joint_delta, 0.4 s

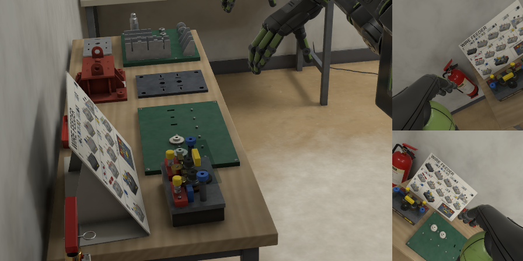R joints 144 68 -94 112 -80 98 -136, 373 -298 1292, 0 0 -100, 100 0 0, 96, tips 15 -12 123, 21 106 124, 4 106 125, -13 107 122, -28 104 102. L joints 128 25 -83 101 93 -97 76, 421 46 1278, 0 0 -100, -100 0 0, 96, tips 15 12 123, 21 -106 124, 4 -106 125, -13 -107 122, -28 -104 102. Torso joints 447. Base. Camera 857 1167 1766, -19 -86 -47, -97 24 -4

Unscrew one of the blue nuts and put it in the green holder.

R500498500499500500501500 L499502500500500500499500 B544430577
